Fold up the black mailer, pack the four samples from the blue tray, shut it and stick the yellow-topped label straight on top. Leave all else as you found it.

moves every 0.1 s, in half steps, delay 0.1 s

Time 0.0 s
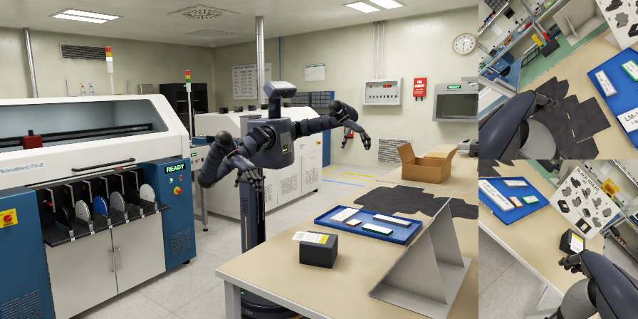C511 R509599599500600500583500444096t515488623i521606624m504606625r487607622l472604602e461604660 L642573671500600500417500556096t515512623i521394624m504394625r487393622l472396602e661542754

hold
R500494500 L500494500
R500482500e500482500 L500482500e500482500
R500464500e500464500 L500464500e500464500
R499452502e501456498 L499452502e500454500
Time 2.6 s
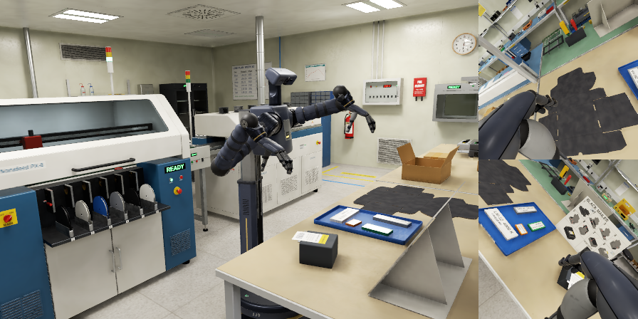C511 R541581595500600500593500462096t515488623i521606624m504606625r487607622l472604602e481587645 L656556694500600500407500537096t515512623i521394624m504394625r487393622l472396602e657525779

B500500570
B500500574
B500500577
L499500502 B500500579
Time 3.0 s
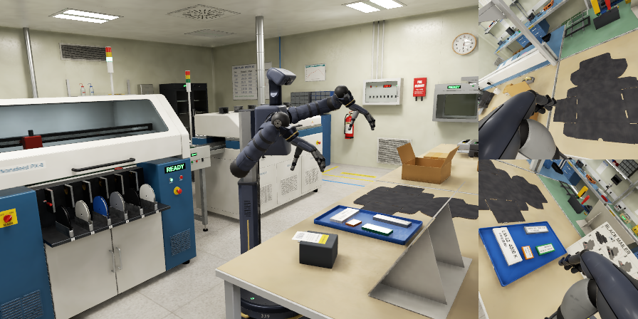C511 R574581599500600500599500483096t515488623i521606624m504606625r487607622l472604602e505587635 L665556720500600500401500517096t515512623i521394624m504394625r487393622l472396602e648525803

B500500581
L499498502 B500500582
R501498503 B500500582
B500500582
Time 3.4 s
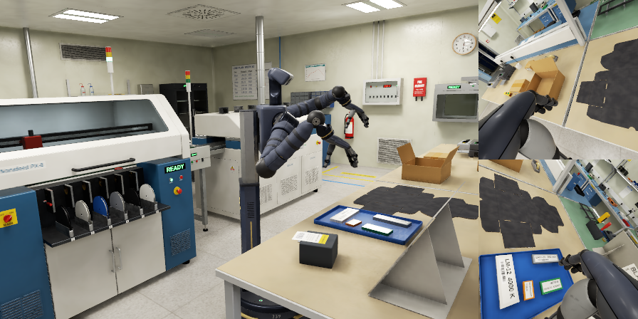C511 R610581611500600500600500508096t515488623i521606624m504606625r487607622l472604602e534587629 L669556751500600500400500492096t515512623i521394624m504394625r487393622l472396602e632525828

B500500581
R498500499 B500500579
B500500576
B500500572
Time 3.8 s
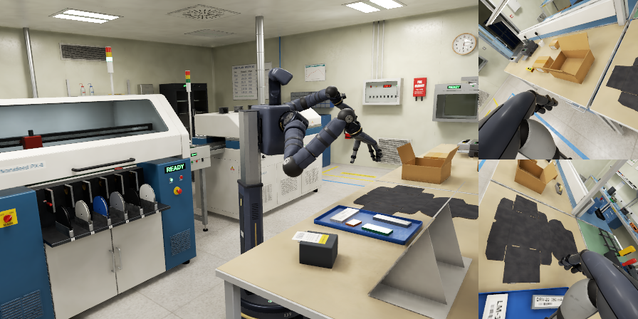C511 R642581633500600500595500532096t515488623i521606624m504606625r487607622l472604602e564586631 L664555783500600500405500468096t515512623i521394624m504394625r487393622l472396602e610525848

B500500568
B500500563
B500500558
B500500553
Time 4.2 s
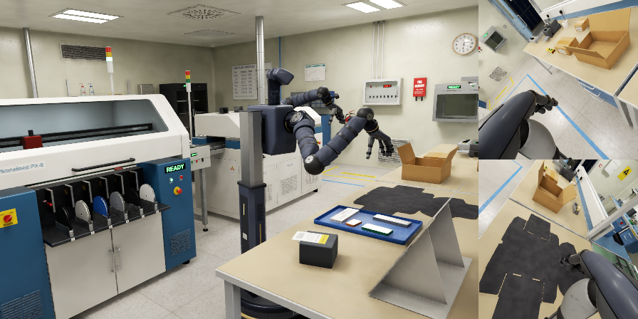C511 R664581657500600500586500551096t515488623i521606624m504606625r487607622l472604602e588586639 L655555808500600500414500449096t515512623i521394624m504394625r487393622l472396602e587525860

B500500547
B500500539
R499500497 L501500498 B500500532
B500500525
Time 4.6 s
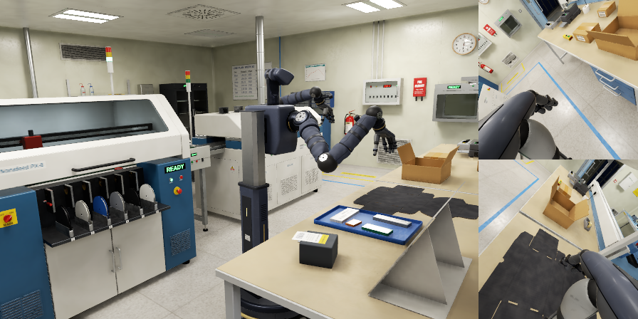C511 R677581676500600500577500563096t515488623i521606624m504606625r487607622l472604602e604586647 L645555824500600500423500437096t515512623i521394624m504394625r487393622l472396602e571525865

R499500497 B500500518
R499500497 L501500498 B500500510
B502500503
B510500500
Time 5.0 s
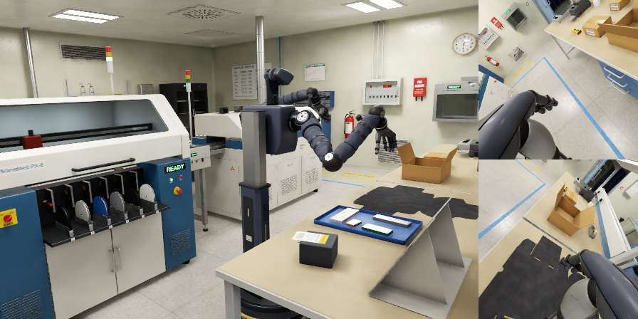C511 R681581683500600500574500568096t515488623i521606624m504606625r487607622l472604602e610587650 L640556829500600500427500432096t515512623i521394624m504394625r487393622l472396602e564525867

B523500499
B536500499
B547500500
B555500500
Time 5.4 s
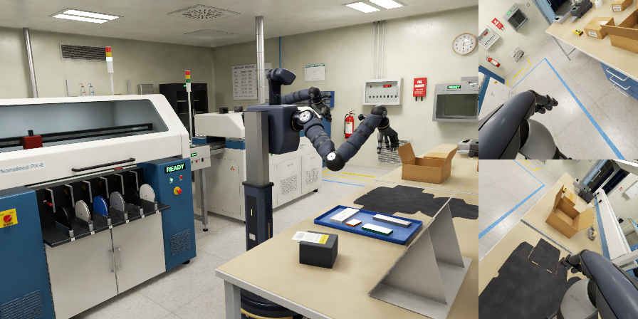C511 R686581688501600500574499568096t515488623i521606624m504606625r487607622l472604602e616587657 L646555834500600500427501432096t515512623i521394624m504394625r487393622l472396602e571525873

L503502503 B559500500
B561500500
B559500500
B554500500
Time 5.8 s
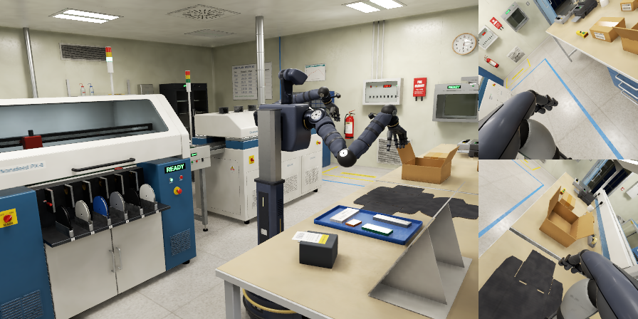C511 R706581707500600500574500568096t515488623i521606624m504606625r487607622l472604602e635587674 L666556853500600500427500432096t515512623i521394624m504394625r487393622l472396602e590525890

B547500500
B537500500
B524500500
hold
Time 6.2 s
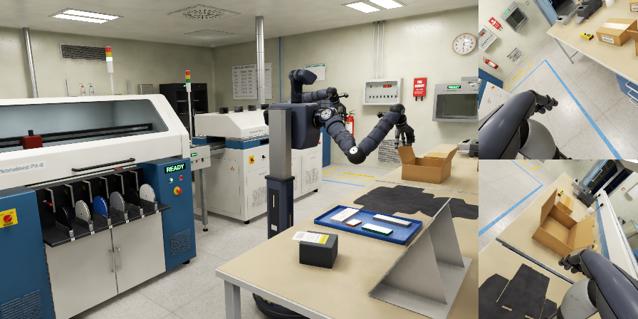C511 R722581721500600500574500568096t515488623i521606624m504606625r487607622l472604602e650587688 L682556868500600500427499432096t515512623i521394624m504394625r487393622l472396602e605525904

B501500497
B499500491
B500500483
B500500476
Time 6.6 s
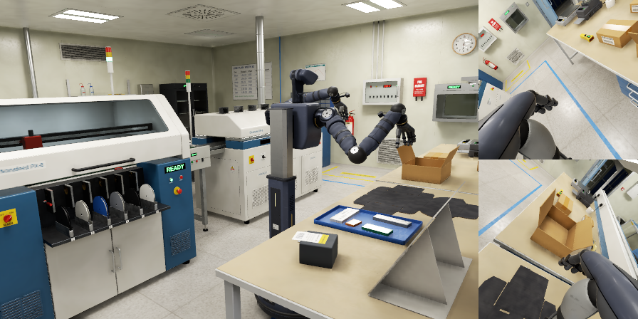C511 R722581721500600500574500567096t515488623i521606624m504606625r487607622l472604602e651587689 L684555867500600500426500433096t515512623i521394624m504394625r487393622l472396602e608525906

R504502502 L506502502 B500500469
R499500497 L501500498 B500500463
B500500457
L497498497 B500500451
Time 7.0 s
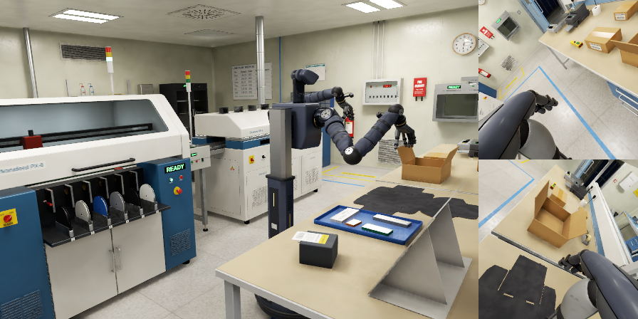C511 R716581709500600500580500560096t515488623i521606624m504606625r487607622l472604602e642587683 L691556858500600500420500440096t515512623i521394624m504394625r487393622l472396602e619525903

B500500445
R500500500 B500500440
B500500436
L499500497 B500500431
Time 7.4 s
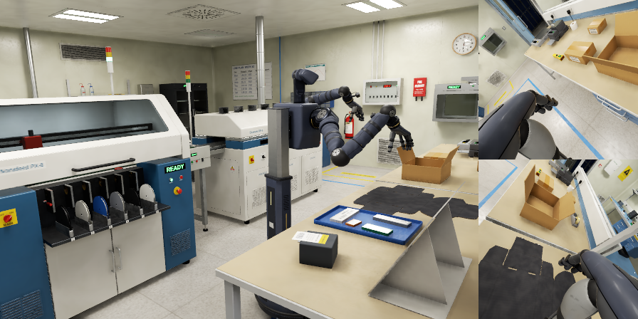C511 R701581688500600500589500546096t515488623i521606624m504606625r487607622l472604602e624587675 L701556839500600500411500454096t515512623i521394624m504394625r487393622l472396602e637525896

B500500427
B500500424
B500500422
B500500420
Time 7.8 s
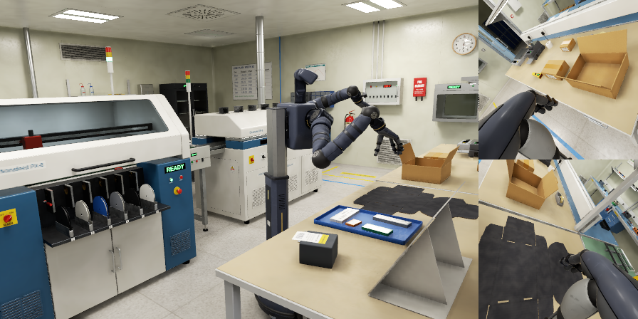C511 R675581664500600500597500525096t515488623i521606624m504606625r487607622l472604602e598587670 L709556812500600500403500475096t515512623i521394624m504394625r487393622l472396602e660525881

R498500499 B500500418
B500500417
L498498499 B500500417
B500500418
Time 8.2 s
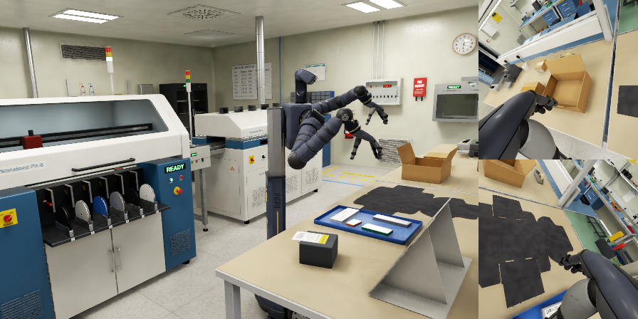C511 R642581646500600500600500500096t515488623i521606624m504606625r487607622l472604602e567587670 L711556780500600500400500499096t515512623i521394624m504394625r487393622l472396602e680525859

B500500418
B500500420
B500500422
B500500425
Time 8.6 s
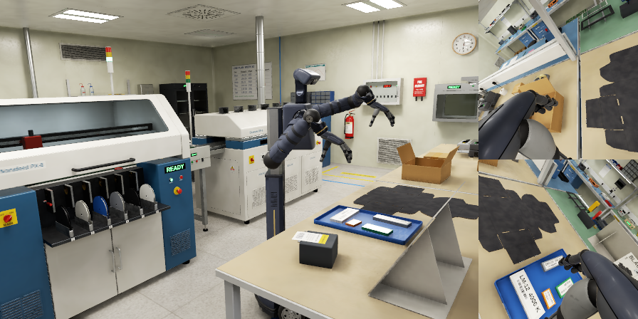C511 R604581636500600500597500475096t515488623i521606624m504606625r487607622l472604602e538587678 L705556749500600500403500524096t515512623i521394624m504394625r487393622l472396602e695525833

B500500428
B500500432
R501498503 L501500503 B500500437
B500500442
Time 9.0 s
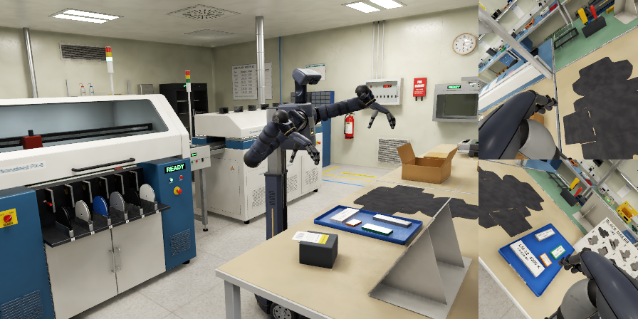C511 R570581635500600500589500454096t515488623i521606624m504606625r487607622l472604602e515587691 L693556723500600500411500545096t515512623i521394624m504394625r487393622l472396602e702524807

R502498501 B500500447
B500500452
B500500458
R502500501 L502500501 B500500465
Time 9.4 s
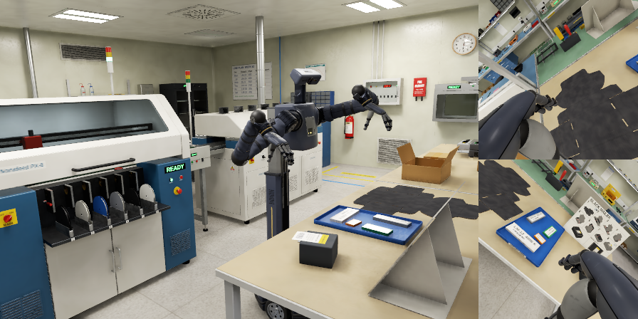C511 R544581640500600500580500440096t515488623i521606624m504606625r487607622l472604602e500587704 L681556706500600500420500560096t515512623i521394624m504394625r487393622l472396602e704525788

B500500472
B500500478
L503500503 B500500485
R503500499 B500500492
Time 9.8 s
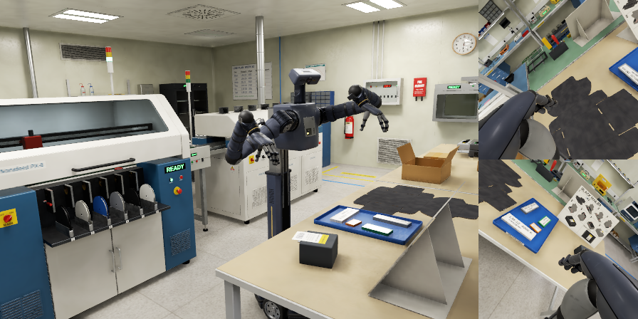C511 R531581644500600500574500433096t515488623i521606624m504606625r487607622l472604602e492587712 L673556697500600500425500567096t515512623i521394624m504394625r487393622l472396602e703525777

hold
hold
hold
hold
L496502498498500504500
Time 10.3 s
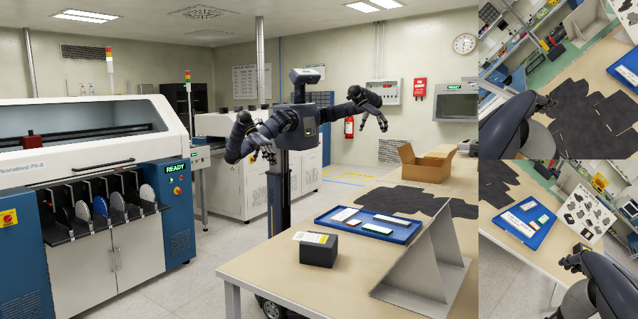C511 R529581645500600500573500432096t515488623i521606624m504606625r487607622l472604602e491587713 L672556696500600500426500568096t515512623i521394624m504394625r487393622l472396602e703525775

L490508498498500510500
L482512497497500518500e505508504
L476516494495498528500e509508510
L468516493493498536500e512512514
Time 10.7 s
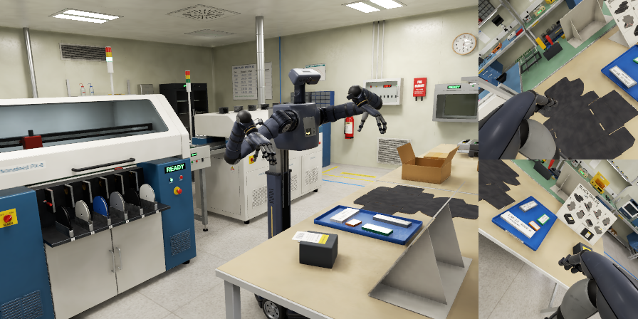C511 R529581645500600500573500432096t515488623i521606624m504606625r487607622l472604602e491587713 L669557696492600499427495568096t515512623i521394624m504394625r487393622l472396602e704526776

L460516492493496543500e512522512
L454512491491494551500e512524512
L447508491492490560500e513526514
R499500502 L443498491493486569500e514530517
